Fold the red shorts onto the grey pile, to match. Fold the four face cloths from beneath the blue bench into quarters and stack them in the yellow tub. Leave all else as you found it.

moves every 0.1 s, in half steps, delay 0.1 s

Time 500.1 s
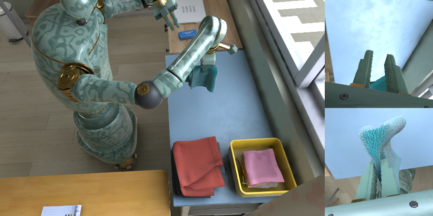C557 R536668413500598519498519402009e485639357 L510673483547585475588452504020e470672549

B509493499
B511491499
B512489499
R498498498502500500500 B514487498
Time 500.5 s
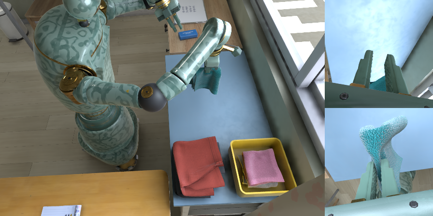C557 R540668410500598519497519402009e489639354 L514673480547585475588452503020e474672546

B516486498
B518485498
B519483498
B520482498
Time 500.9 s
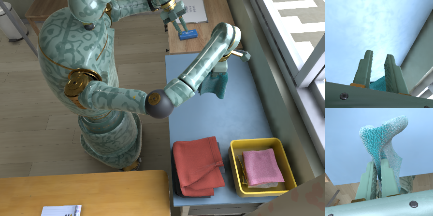C557 R546668403500598520497520402009e495639348 L521673473547585475588452503020e481672540

B520482497
B521482497
B521481498
B522480498
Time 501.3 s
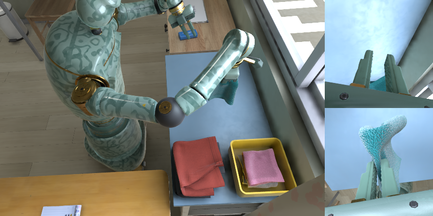C557 R554668395500598520496520402009e503639340 L530673465547585475588452502020e491672533

B522480497
B522481497
B521482498
B520483498
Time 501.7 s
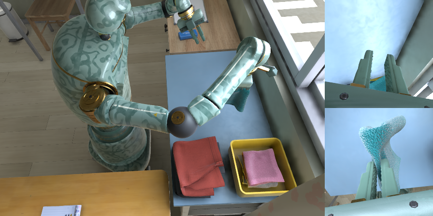C557 R564668385500598520495520402009e511639331 L539673456546585474588452502020e501672524

B519483498
B518484498
B516485498
B514487498
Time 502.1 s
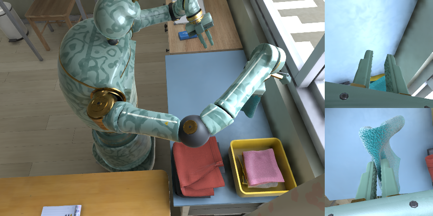C557 R572668378500598520495520402009e519639324 L548673449546585474588452501020e509672517

R498498502 B513489499
B512490499
B509492499
B507494499
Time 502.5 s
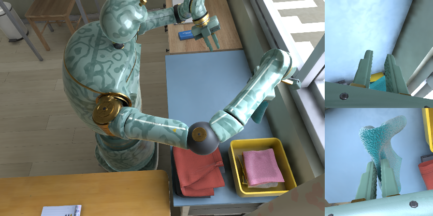C557 R577668372500598520495520402009e524639319 L553673443546585474588452501020e515672511

B505496499
hold
hold
hold
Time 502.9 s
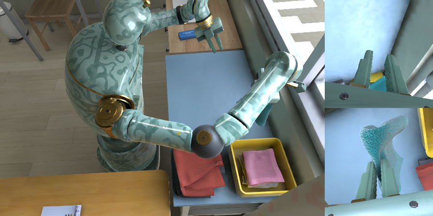C557 R579668370500598520494520402009e526639317 L556673441546585474588452501020e518672509

hold
hold
hold
hold
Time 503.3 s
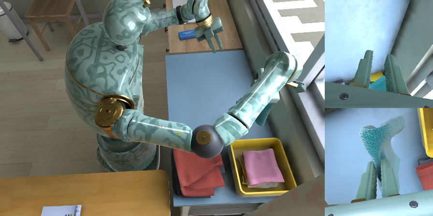C557 R579668370500598520494520402009e526639317 L556673441546585474588452501020e518672509

hold
hold
hold
hold
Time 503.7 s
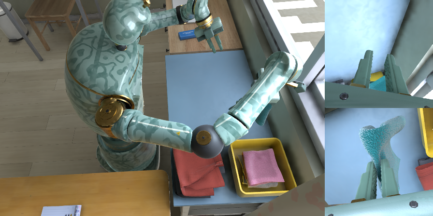C557 R579668370500598520494520402009e526639317 L556673441546585474588452501020e518672509

hold
hold
hold
hold
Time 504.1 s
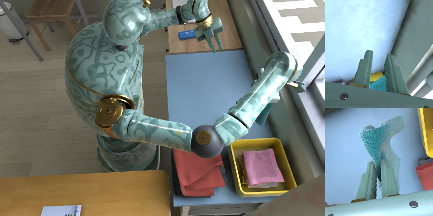C557 R579668370500598520494520402009e526639317 L556673441546585474588452501020e518672509

hold
hold
hold
hold
